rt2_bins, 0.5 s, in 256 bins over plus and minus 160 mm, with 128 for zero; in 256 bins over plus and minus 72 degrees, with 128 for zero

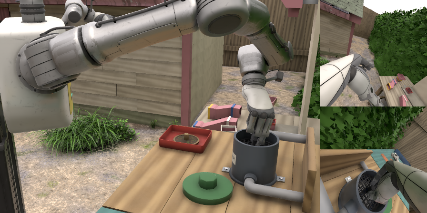R 597 -296 110, -13 -1 -99, -23 -97 4, 9, tips 15 32 134, 18 66 136, 7 49 68, -11 47 60. L 403 540 289, 63 -53 -57, -60 -80 8, 104, tips 9 10 133, 25 -112 135, 7 -113 135, -11 -113 131. Base. Camera 95 -1065 535, 27 90 -35, 96 -29 -1

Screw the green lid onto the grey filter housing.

0 119 126 165 128 128 129 161 125 114 128 127 142 128 128 127 136 128 125 135 128 128 128 128 128 128 0 128 128 128 128 128 128 128 128 128 128 128 128 128 128 128
